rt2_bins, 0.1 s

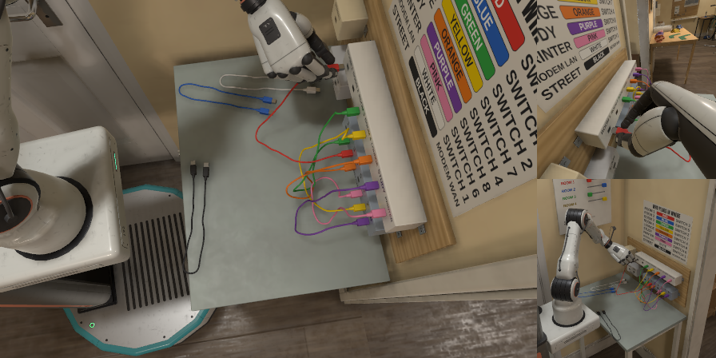R 688 175 245, 68 -8 -73, -12 -99 0, 1, tips 23 50 177, 23 82 178, 10 63 92, -14 60 81, -31 58 74. Camera 451 -270 920, 7 32 -95, 97 -24 -1

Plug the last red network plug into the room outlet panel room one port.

0 128 128 128 128 128 128 255 128 128 128 128 128 128 128 128 128 128 128 128 128 128 128
